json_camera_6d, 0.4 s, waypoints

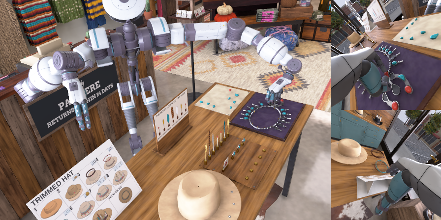R -349 27 1231, 10 82 56, 27 52 -81, 119, tips 21 -14 152, 30 130 154, 6 130 155. L 680 -50 1784, 4 85 53, 85 -31 43, 5, tips 24 -39 133, 27 -74 136, 9 -54 85. Base. Camera 1067, -10 -82 -56
{"right": {"position": [-0.349, 0.027, 1.231], "rotation": [0.957, -0.232, 0.173, 0.272, 0.520, -0.810], "gripper": 0.119, "thumb": [0.021, -0.014, 0.152], "index": [0.030, 0.130, 0.154], "middle": [0.006, 0.130, 0.155]}, "left": {"position": [0.680, -0.050, 1.784], "rotation": [-0.527, -0.430, 0.733, 0.849, -0.312, 0.428], "gripper": 0.005, "thumb": [0.024, -0.039, 0.133], "index": [0.027, -0.074, 0.136], "middle": [0.009, -0.054, 0.085]}, "base": [0.000, 0.000, 0.000]}

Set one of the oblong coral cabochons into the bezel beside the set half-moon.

{"right": {"position": [-0.348, 0.027, 1.231], "rotation": [0.957, -0.232, 0.173, 0.272, 0.520, -0.809], "gripper": 0.119, "thumb": [0.021, -0.014, 0.152], "index": [0.030, 0.130, 0.154], "middle": [0.006, 0.130, 0.155]}, "left": {"position": [0.677, -0.044, 1.796], "rotation": [-0.536, -0.445, 0.717, 0.842, -0.342, 0.417], "gripper": 0.001, "thumb": [0.024, -0.041, 0.132], "index": [0.027, -0.072, 0.134], "middle": [0.009, -0.054, 0.085]}, "base": [0.000, 0.000, 0.000]}
